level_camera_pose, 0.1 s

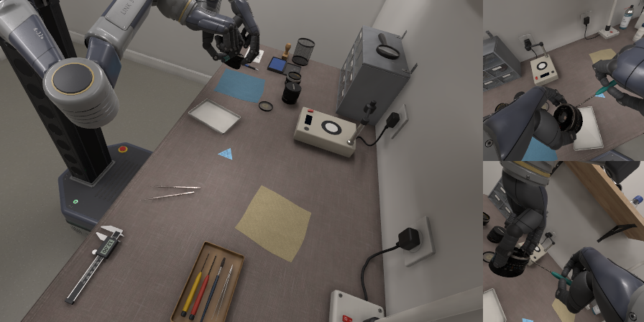R 25 341 631, 43 89 -17, 90 -43 0, 0, tips 18 35 107, 19 53 108, 7 45 64, -10 43 57, -22 42 52. L 38 376 736, -33 91 -27, -92 -25 30, 55, tips 16 -13 124, 24 -83 125, 6 -84 125, -10 -43 55, -22 -42 51. Camera 596, 12 75 65, 99 -16 0
R506585408543589483590457500000t500500500i500500500m500500500r500500500l500500500 L510594434467591473408475530055t500500500i500500500m500500500r500500500l500500500

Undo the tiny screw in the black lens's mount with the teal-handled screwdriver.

R506585408542589483591458502000t500506498i501495496r500500499l500500499 L510594434467591473408475530040t504458487i498522496m500521495
